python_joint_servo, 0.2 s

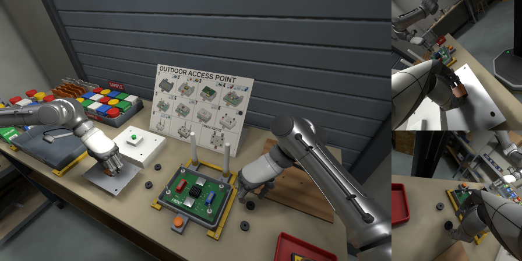R joints 47 55 -39 89 107 -93 -83, 593 -304 51, 1 0 -100, -50 87 0, 23, tips 14 24 134, 16 78 135, 7 47 80, -11 44 71. L joints 58 61 -64 111 105 -58 -49, 559 172 60, 1 0 -100, 17 99 0, 29, tips 15 -27 134, 26 -72 135, 7 -72 135, -11 -44 64. Torso joints 744. Base. Camera 262 -271 573, 71 28 -64, 32 -95 -6
right.servo_j([0.817, 0.964, -0.687, 1.548, 1.868, -1.627, -1.449])
right.gripper.move(0.023)
right.move_thumb(0.014, 0.024, 0.134)
right.move_index(0.016, 0.078, 0.135)
right.move_middle(0.007, 0.047, 0.080)
right.move_ring(-0.011, 0.044, 0.071)
left.servo_j([1.017, 1.069, -1.109, 1.931, 1.836, -1.016, -0.850])
left.gripper.move(0.029)
left.move_thumb(0.015, -0.027, 0.134)
left.move_index(0.026, -0.072, 0.135)
left.move_middle(0.007, -0.072, 0.135)
left.move_ring(-0.011, -0.044, 0.064)
torso.move(0.744)
base.move(0.000, 0.000, 0.000)

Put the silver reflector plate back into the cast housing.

right.servo_j([0.817, 0.964, -0.687, 1.547, 1.868, -1.628, -1.450])
right.move_thumb(0.015, 0.024, 0.134)
right.move_ring(-0.011, 0.043, 0.071)
left.servo_j([1.077, 1.089, -1.088, 1.957, 1.883, -1.050, -0.805])
left.gripper.move(0.014)
left.move_thumb(0.016, -0.048, 0.128)
left.move_index(0.024, -0.061, 0.132)
left.move_middle(0.007, -0.061, 0.131)
left.move_ring(-0.011, -0.045, 0.061)
